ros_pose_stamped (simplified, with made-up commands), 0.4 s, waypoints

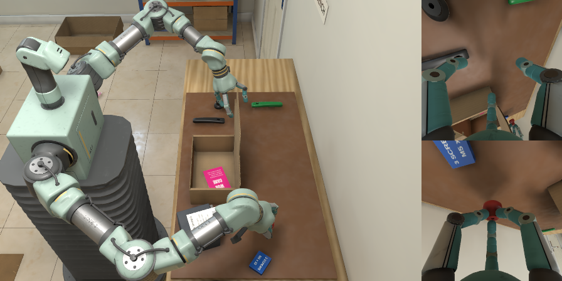R 668 -244 106, 38 33 -87, -23 94 25, 16, tips 0 -15 145, 15 9 145, -14 8 145. L 579 266 119, 31 -14 -94, 89 38 24, 96, tips 0 56 147, 48 -28 147, -48 -28 147. Base. Camera 516 -794 1077, -2 67 -74, 100 1 -2
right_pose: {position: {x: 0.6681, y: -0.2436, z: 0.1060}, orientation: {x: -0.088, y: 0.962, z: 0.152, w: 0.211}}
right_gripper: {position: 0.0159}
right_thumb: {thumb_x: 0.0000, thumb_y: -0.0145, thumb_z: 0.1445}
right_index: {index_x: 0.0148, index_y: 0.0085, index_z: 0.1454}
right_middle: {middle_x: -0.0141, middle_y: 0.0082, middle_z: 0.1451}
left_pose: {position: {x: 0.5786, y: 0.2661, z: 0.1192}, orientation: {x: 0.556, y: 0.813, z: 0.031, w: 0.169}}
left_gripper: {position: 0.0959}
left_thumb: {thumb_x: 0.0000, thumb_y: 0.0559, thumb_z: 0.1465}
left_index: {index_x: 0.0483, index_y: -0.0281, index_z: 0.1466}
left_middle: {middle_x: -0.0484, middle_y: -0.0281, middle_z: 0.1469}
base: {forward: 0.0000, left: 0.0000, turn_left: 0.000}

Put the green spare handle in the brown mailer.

right_pose: {position: {x: 0.6680, y: -0.2438, z: 0.1062}, orientation: {x: -0.088, y: 0.962, z: 0.152, w: 0.211}}
right_gripper: {position: 0.0012}
right_thumb: {thumb_x: 0.0000, thumb_y: -0.0117, thumb_z: 0.1433}
right_index: {index_x: 0.0110, index_y: 0.0069, index_z: 0.1433}
right_middle: {middle_x: -0.0082, middle_y: 0.0048, middle_z: 0.1413}
left_pose: {position: {x: 0.7203, y: 0.3691, z: 0.0758}, orientation: {x: 0.664, y: 0.709, z: 0.158, w: 0.178}}
left_gripper: {position: 0.0963}
left_index: {index_x: 0.0483, index_y: -0.0280, index_z: 0.1464}
left_middle: {middle_x: -0.0483, middle_y: -0.0278, middle_z: 0.1465}
base: {forward: 0.0001, left: 0.0000, turn_left: 0.000}
